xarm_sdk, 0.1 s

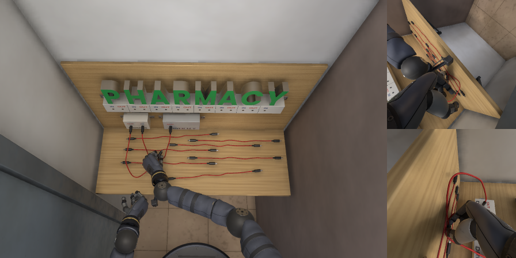R 589 179 11, 71 -29 -64, 43 90 7, 0, tips 13 36 124, 16 58 126, 7 44 63, -10 42 57, -22 42 51. L 394 270 103, 64 60 -48, -46 80 40, 10, tips 15 -29 124, 15 -64 125, 7 -44 74, -10 -40 66, -21 -39 60. Base. Camera 190 21 1287, 39 1 -92, 2 -100 0
right.set_servo_cartesian([588.8, 179.2, 11.4, 173.9, 49.9, 150.0])
right.set_gripper_position(0)
right.move_thumb(13.3, 36.4, 123.8)
right.move_index(15.7, 58.2, 125.5)
right.move_middle(6.8, 44.4, 62.8)
right.move_ring(-9.7, 42.0, 56.6)
right.move_little(-21.9, 41.5, 51.4)
left.set_servo_cartesian([394.2, 270.1, 102.5, 140.2, 51.6, 176.7])
left.set_gripper_position(90)
left.move_thumb(14.7, -28.9, 124.1)
left.move_index(15.0, -64.5, 125.3)
left.move_middle(6.5, -43.6, 73.8)
left.move_ring(-9.6, -40.3, 65.9)
left.move_little(-20.9, -38.8, 59.7)
base.move(0.0, 0.0, 0.0)

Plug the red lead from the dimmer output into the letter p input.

right.set_servo_cartesian([588.9, 178.2, 18.2, 174.3, 49.8, 150.3])
right.move_thumb(16.3, 50.4, 118.8)
right.move_index(18.7, 42.2, 119.5)
right.move_middle(6.8, 44.6, 62.7)
right.move_ring(-10.7, 43.0, 55.6)
right.move_little(-21.4, 41.0, 51.3)
left.set_servo_cartesian([398.0, 276.3, 94.3, 141.8, 52.1, 178.9])
left.set_gripper_position(93)
left.move_index(14.9, -64.2, 125.3)
left.move_middle(6.5, -43.6, 73.9)
left.move_ring(-9.7, -40.9, 65.9)
left.move_little(-20.7, -38.7, 59.7)
